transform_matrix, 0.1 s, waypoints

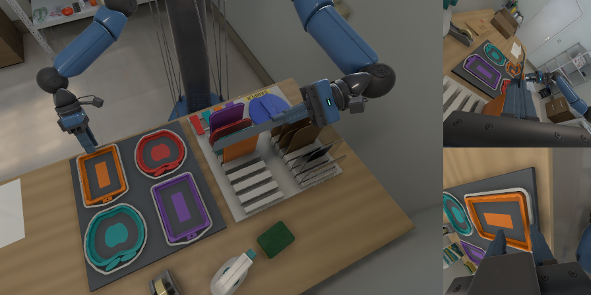R 406 -449 59, 54 7 -84, -83 -12 -55, 42. L 634 71 301, 1 -97 -26, -78 -17 60, 1. Base. Camera 901 -142 741, -47 14 -87, 29 96 0
right matrix: 0.141 -0.827 0.544 0.406 -0.990 -0.120 0.074 -0.449 0.004 -0.549 -0.836 0.059; gripper: 0.042
left matrix: 0.620 -0.784 0.011 0.634 -0.197 -0.170 -0.965 0.071 0.759 0.597 -0.260 0.301; gripper: 0.001
base: 0.000 0.000 0.000

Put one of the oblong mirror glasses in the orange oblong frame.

right matrix: 0.379 -0.654 0.654 0.429 -0.923 -0.216 0.319 -0.404 -0.068 -0.725 -0.686 0.119; gripper: 0.020
left matrix: 0.853 -0.467 -0.235 0.584 -0.274 -0.016 -0.962 -0.029 0.445 0.884 -0.141 0.301; gripper: 0.000
